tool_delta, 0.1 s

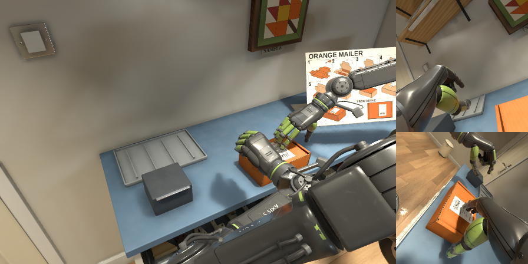R 309 548 691, -18 98 5, -88 -14 -45, 96, tips 15 -12 123, 21 106 124, 4 106 125, -13 107 122, -28 104 102. L 119 471 586, -38 56 74, 38 82 -43, 18, tips 15 -24 124, 16 -70 125, 7 -43 74, -10 -40 66, -22 -39 60. Base. Camera 620, -2 58 82, 100 4 0

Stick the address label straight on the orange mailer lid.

R502499513500500500500t500500500i500500500m500500500r500500500l500500500 L463463523496500499500t500500500i500500500m500500500r500500499l500500499 B500500500
